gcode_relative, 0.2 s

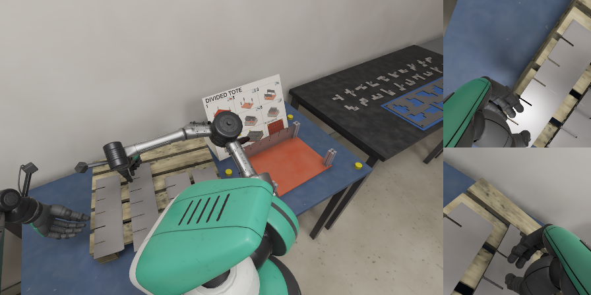R 578 -82 172, -7 2 -100, 84 -54 -7, 14, tips 15 32 124, 24 61 126, 6 61 126, -10 40 66, -21 39 60. L 539 112 192, -52 -59 -61, -58 -28 76, 27, tips 15 -26 125, 21 -68 125, 4 -68 126, -12 -69 122, -27 -70 109. Base. Camera -4 119 858, 43 -54 -72, -79 -62 -1

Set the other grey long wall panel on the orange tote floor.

T1 G91 G1 X43.0 Y17.1 Z1.1 A0.0 B0.0 C0.0 S13.6
T2 G91 G1 X-9.2 Y17.9 Z-3.3 A-3.4 B4.5 C1.6 S27.0
